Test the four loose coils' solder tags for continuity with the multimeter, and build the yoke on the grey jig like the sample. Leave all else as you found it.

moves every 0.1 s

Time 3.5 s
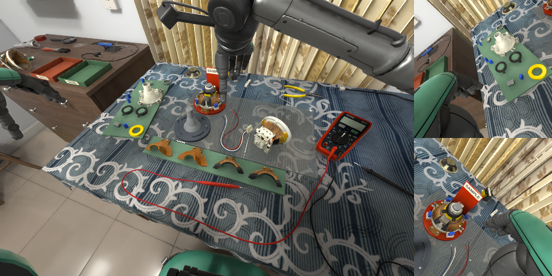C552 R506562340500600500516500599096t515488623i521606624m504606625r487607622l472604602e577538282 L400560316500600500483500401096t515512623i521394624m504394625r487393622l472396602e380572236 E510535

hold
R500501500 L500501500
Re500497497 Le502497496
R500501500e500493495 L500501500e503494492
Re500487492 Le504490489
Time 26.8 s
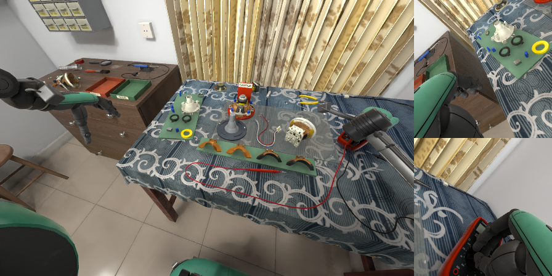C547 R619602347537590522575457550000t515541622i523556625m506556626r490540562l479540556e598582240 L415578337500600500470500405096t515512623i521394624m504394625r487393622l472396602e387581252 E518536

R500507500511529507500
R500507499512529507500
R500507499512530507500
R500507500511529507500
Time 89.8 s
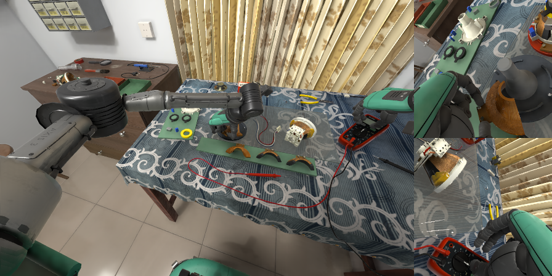C547 R614590342537591520450501586017t515530625i524563626m506563625r490540566l479539560e619526231 L508609351506600497571494430013t515471606i519432611m506455563r490457556l478458551e441546314 E518536

L504504504499481500500t502476483i504529480
L503505503499480500500t503479487i504530478
L503505504499480500500
L503505505500482500500
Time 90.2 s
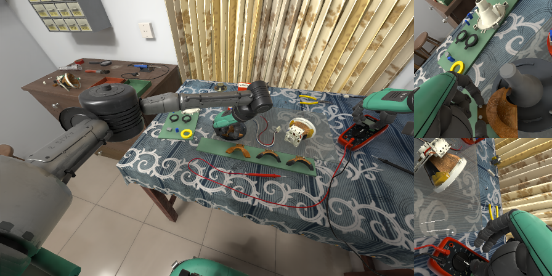C547 R614590342537591520450501586017t515530625i524563626m506563625r490540566l479539560e619526231 L510611353506600498587494451011t511469605i519431612m506455563r490457556l478458551e449549314 E518536

L503504505500485500500t507480488i505531476
L501502503500490500500
hold
hold
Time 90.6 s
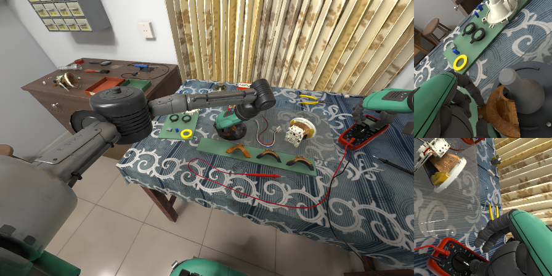C547 R614590342537591520450501586017t515530625i524563626m506563625r490540566l479539560e619526231 L510612354506600499592494461012t513469604i518431612m506455563r490457556l478458551e453550313 E518536

Lt506480489
L500500500
L500497500
L500492500e500491502
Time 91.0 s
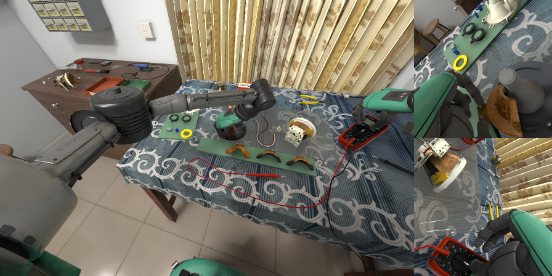C547 R614590342537591520450501586017t515530625i524563626m506563625r490540566l479539560e619526231 L510611354506600499592494461012t515470605i518431612m506455563r490457556l478458551e453550313 E518536

L500486500e499486503
L500484500e499485502
L499486499500503500500e497488502
L499488499500508500500
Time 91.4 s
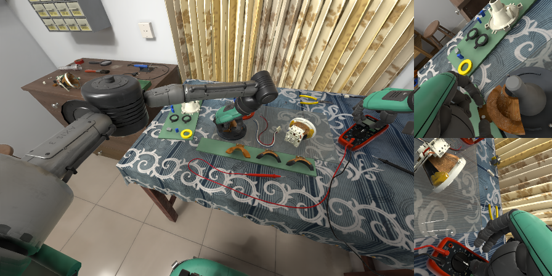C547 R614590342537591520450501586017t515530625i524563626m506563625r490540566l479539560e619526231 L510606354506600499591494459013t517471605i518431611m506455563r490457556l478458551e452545314 E518536

L498492499500514500500
L497496500500518500500
L496499500500520500500
L496500500501520500500
